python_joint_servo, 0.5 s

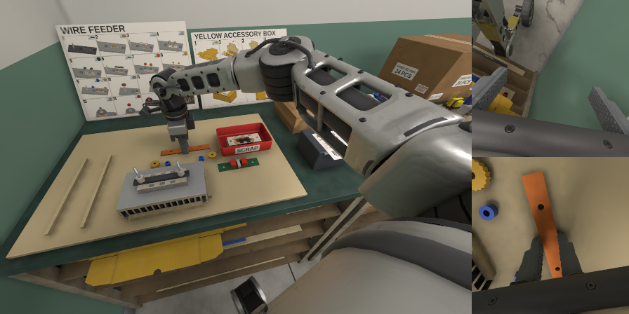R joints 94 15 -112 57 -75 75 -33, 569 -117 23, 0 0 -100, 95 -30 0, 21. L joints 132 -2 47 142 33 79 29, 20 375 246, 0 0 -100, 0 100 0, 110. Torso joints 283. Base. Head -30 45. Camera 110 -41 409, 61 -36 -70, -51 -86 0
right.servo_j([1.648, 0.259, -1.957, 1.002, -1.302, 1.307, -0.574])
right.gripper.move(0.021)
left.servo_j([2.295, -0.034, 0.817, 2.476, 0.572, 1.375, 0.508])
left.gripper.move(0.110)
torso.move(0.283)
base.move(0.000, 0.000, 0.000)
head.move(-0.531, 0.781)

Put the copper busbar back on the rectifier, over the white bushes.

right.servo_j([1.789, 0.280, -1.900, 1.042, -1.253, 1.451, -0.558])
right.gripper.move(0.000)
